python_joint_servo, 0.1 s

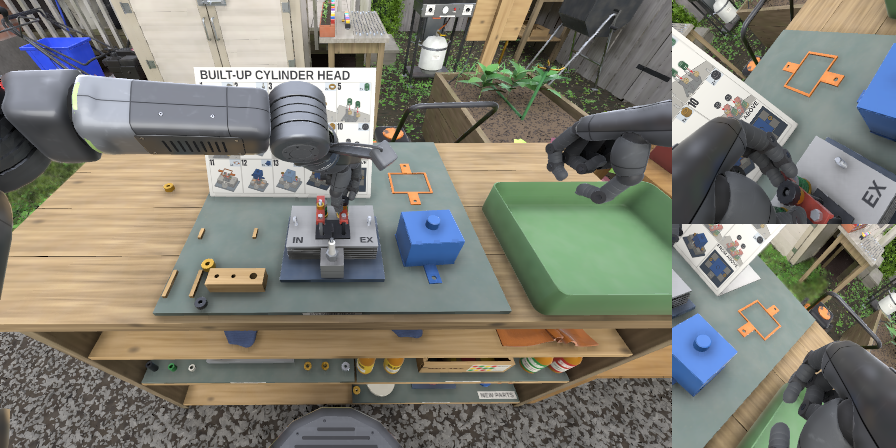R joints 147 80 -117 121 95 -76 27, 369 -327 248, 0 -1 -100, 97 26 0, 9, tips 17 29 107, 18 64 108, 6 44 74, -10 40 66, -21 39 59. L joints 110 23 -102 105 72 -62 65, 461 -17 143, -1 0 -100, -91 42 1, 25, tips 15 -27 124, 24 -67 125, 6 -67 125, -10 -41 65, -21 -39 59. Torso joints 272. Base. Head 0 45. Camera 71 -3 495, 68 0 -73, 0 -100 0
right.servo_j([2.573, 1.398, -2.045, 2.116, 1.666, -1.328, 0.467])
right.gripper.move(0.009)
right.move_thumb(0.017, 0.029, 0.107)
right.move_index(0.018, 0.064, 0.108)
right.move_middle(0.006, 0.044, 0.074)
right.move_ring(-0.010, 0.040, 0.066)
right.move_little(-0.021, 0.039, 0.059)
left.servo_j([1.922, 0.405, -1.773, 1.827, 1.262, -1.088, 1.128])
left.gripper.move(0.025)
left.move_thumb(0.015, -0.027, 0.124)
left.move_index(0.024, -0.067, 0.125)
left.move_middle(0.006, -0.067, 0.125)
left.move_ring(-0.010, -0.041, 0.065)
left.move_little(-0.021, -0.039, 0.059)
torso.move(0.272)
base.move(0.000, 0.000, 0.000)
head.move(0.000, 0.787)

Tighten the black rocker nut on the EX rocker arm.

right.move_middle(0.006, 0.043, 0.073)
left.servo_j([1.943, 0.270, -1.776, 1.790, 1.216, -1.392, 1.630])
left.move_thumb(0.015, -0.026, 0.124)
left.move_index(0.024, -0.066, 0.125)
left.move_ring(-0.010, -0.040, 0.066)
left.move_little(-0.021, -0.039, 0.058)
